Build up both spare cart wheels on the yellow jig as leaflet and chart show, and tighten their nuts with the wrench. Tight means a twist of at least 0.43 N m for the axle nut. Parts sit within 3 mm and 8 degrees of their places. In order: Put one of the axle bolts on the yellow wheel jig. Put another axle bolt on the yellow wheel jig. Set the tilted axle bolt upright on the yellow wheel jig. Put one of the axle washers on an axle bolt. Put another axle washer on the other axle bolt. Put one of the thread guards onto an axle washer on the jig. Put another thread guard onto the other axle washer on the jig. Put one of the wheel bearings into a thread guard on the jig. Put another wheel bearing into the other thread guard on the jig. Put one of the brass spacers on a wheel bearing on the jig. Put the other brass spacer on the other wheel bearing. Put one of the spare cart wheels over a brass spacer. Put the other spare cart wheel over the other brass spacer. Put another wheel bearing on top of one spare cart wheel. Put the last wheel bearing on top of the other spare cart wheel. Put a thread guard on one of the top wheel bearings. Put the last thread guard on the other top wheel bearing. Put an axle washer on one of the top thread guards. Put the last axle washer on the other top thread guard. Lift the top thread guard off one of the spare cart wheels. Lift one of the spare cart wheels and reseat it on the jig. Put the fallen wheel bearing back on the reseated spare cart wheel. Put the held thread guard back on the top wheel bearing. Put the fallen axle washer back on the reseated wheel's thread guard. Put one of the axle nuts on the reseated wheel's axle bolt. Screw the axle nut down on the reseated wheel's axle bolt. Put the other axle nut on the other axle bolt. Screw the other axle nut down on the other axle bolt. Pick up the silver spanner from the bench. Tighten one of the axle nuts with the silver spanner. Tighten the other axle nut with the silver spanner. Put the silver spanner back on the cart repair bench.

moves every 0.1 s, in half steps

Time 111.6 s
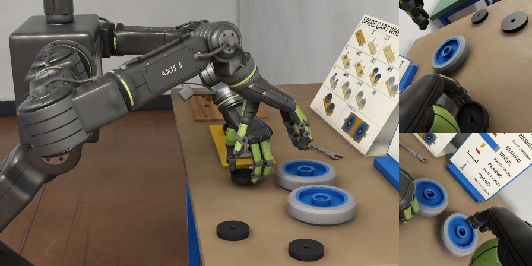C518 R527598523501600500594499534096t515488623i521606624m504606625r487607622l472604602e443572475 L518627559500600499433500574052t515490624i524424626m506424625r490459557l478459552e498575656

L498470503i500508499r500499499l500499498
L498442509
L500424523
L501422541r500499499
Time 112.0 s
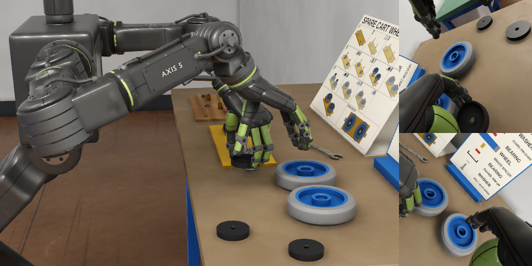C518 R527598523501600500594499534096t515488623i521606624m504606625r487607622l472604602e443572475 L519617561500600499433500574052t515490624i524424626m507424625r490458556l478458551e498570658

L502434564e499464552
L503454582e496472572
L506474592
L506490595
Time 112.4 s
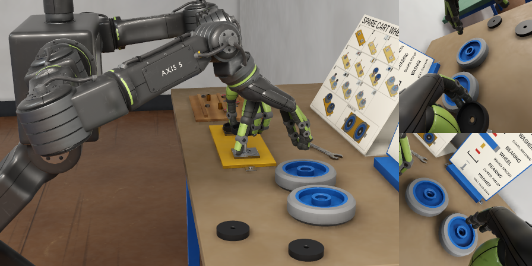C518 R527598524501600500594499534096t515488623i521606624m504606625r487607622l472604602e443571475 L520606578500600499433501574052t515490624i524424626m507424625r490457556l478458550e497565674

L506498595
L504500591
L502512567
L500524540
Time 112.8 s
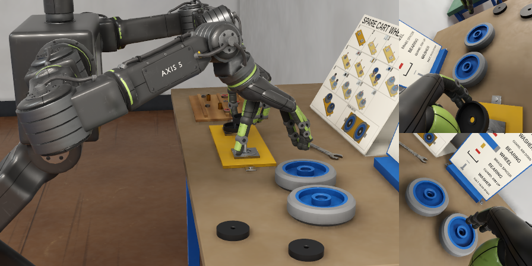C518 R527598524501600500594499534096t515488623i521606624m504606625r487607622l472604602e443571475 L521607596500600499433501574052t515490624i524424626m507424625r490457556l478458550e493568691

L500518517
hold
L499498502
hold
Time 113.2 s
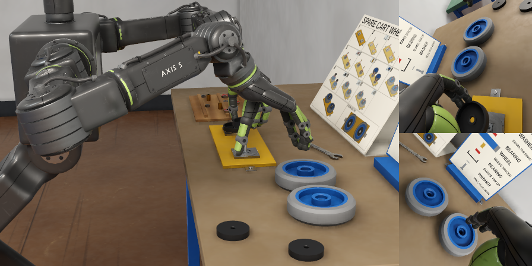C518 R527598523501600500594499534096t515488623i521606624m504606625r487607622l472604602e443571475 L522610598500600499433500574052t515490624i524424626m507424625r490457556l478458550e492569693

L498500503
L498510503
L498518503
L497518500e500502500
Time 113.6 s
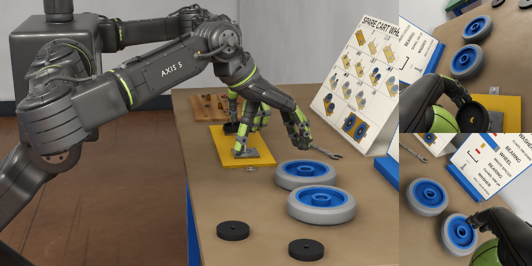C518 R527598524501600500594499534096t515488623i521606624m504606625r487607622l472604602e443571475 L522613598500600499433500574052t515490624i524424626m507424625r490457556l478458550e492571693

L497514500e500498500
Le501504498
L499500502
hold
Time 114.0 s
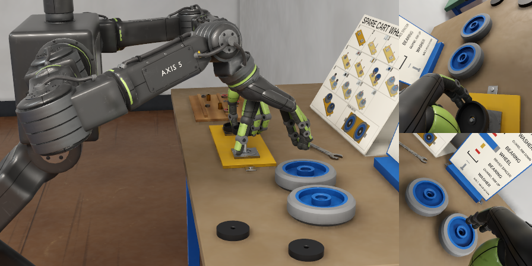C518 R527598524501600500594499534096t515488623i521606624m504606625r487607622l472604602e443571475 L522615598500600499433500574052t515490624i524424626m507424625r490457556l478458550e492571693

hold
L498514503
L498530503
L499538502
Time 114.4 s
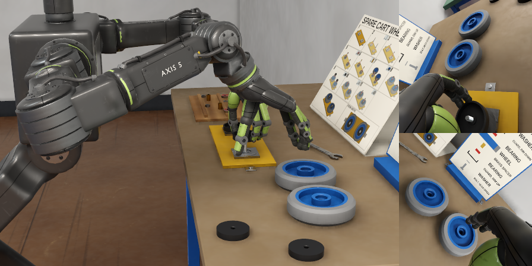C518 R527598523501600500594499534096t515488623i521606624m504606625r487607622l472604602e443571475 L522619598500600499433500574052t515490624i524424626m507424625r490457556l478458550e492573693

L497538500
L497532500
L496526502
Lt502485499m499506499
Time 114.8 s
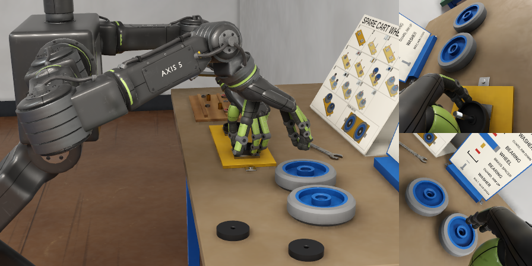C518 R527598523501600500594499534096t515488623i521606624m504606625r487607622l472604602e443571475 L521626598500600499433500574052t515490624i524424626m507424625r490457556l478458550e492578693

L499502502
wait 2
Lt501489499i499506499m500505499
Lt500496500i500502500m500502500
Lt500501500i500499500m500499500
Lt500503500i500497500m500497500
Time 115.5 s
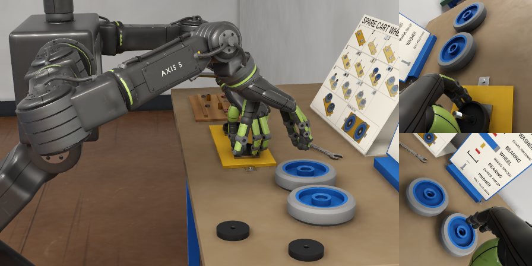C518 R527598523501600500594499534096t515488623i521606624m504606625r487607622l472604602e443571475 L522626598500600499433500574054t516492624i524423626m506423625r490457556l478458550e492578693

Lt500505500i500495500m500495500
Lt500509500i500487500m500488500r500500503l500502504
Lt499504500i500490500r500501504l500501503
Lt499499500r500502507l501502505
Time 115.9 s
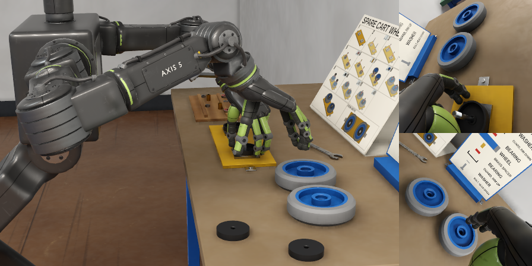C518 R527598523501600500594499534096t515488623i521606624m504606625r487607622l472604602e443571475 L522626598500600499433500574072t516499624i524411626m506413625r490458558l478459553e492578693

L498494503r500501504l501501502
L498478503r500499503l500500502
L499458502r500500502l500500502
Re500502500 L499442502e502462497
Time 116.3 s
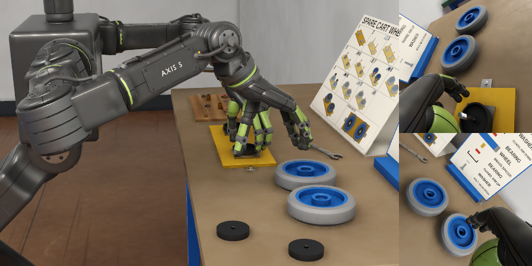C518 R527598524501600500594499534096t515488623i521606624m504606625r487607622l472604602e443571475 L522622598500600499433500574070t515496624i524411626m506411625r490458563l478460556e492576693

L497436500r500500502l500500502
L497444500r500500502l500500502
L499456502r500501501
L499476502r500501501
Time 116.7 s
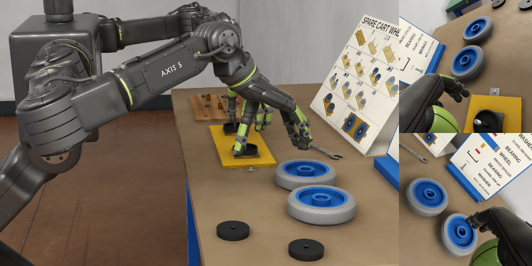C518 R527598523501600500594499534096t515488623i521606624m504606625r487607622l472604602e443571475 L521610598500600500433500574070t515496624i524410626m506411625r490459566l478460559e492569693

hold
L498498503l501501501
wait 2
L499498502
Li499499500m500501500
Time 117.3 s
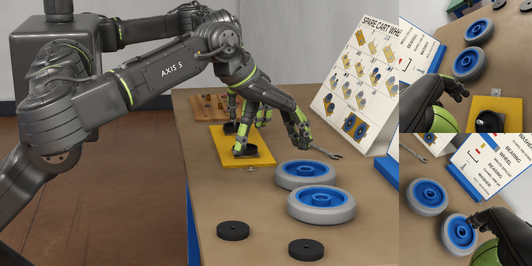C518 R527598524501600500594499534096t515488623i521606624m504606625r487607622l472604602e443571475 L522609598500600500433500574070t515496624i524410626m506411625r490460566l479461560e492568693

Lt500504500i497495500m500511498
Lt500510500i495489500m499534482
Lt500514499i493487498m500540463
Lt500512499i494490498m501530459
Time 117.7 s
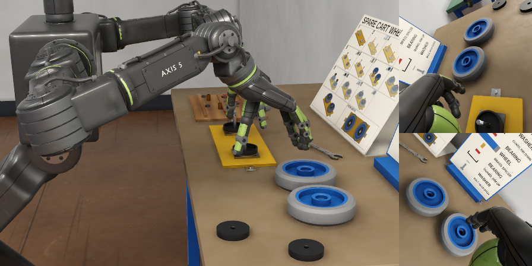C518 R527598523501600500594499534096t515488623i521606624m504606625r487607622l472604602e443571475 L522609598500600500433500574069t515508624i518398625m505450597r490460566l479461560e492568693

Lm501512472
hold
Lt500501500m500501494
Lm500500496
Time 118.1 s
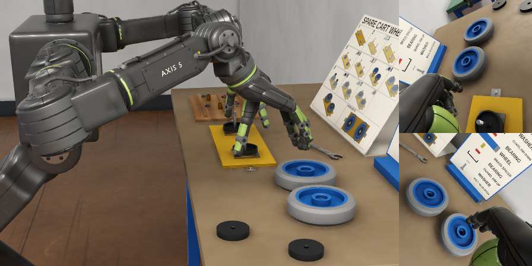C518 R527598523501600500594499534096t515488623i521606624m504606625r487607622l472604602e443571475 L522609598500600500433500574072t515512623i515394624m506457576r490460566l479461560e492568693

L496498505t500492502i500508502
L497498528500498500500t500484501i500518499
L495498556500496500500i500516498
L491498581500496500500t500491497i500513490
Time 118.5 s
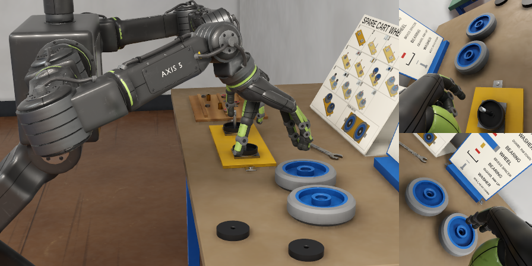C518 R527598523501600500594499534096t515488623i521606624m504606625r487607622l472604602e443571475 L521609606500600500432500573048t515497624i515412623m506457575r490460566l479461560e490569698

L489498597500496500500t500492491i501512484e453500579
L489498604498496499500t501488484i501510487
L490496603498496499500t501491486i501509493
L490498603500496500500t501489491i501507499
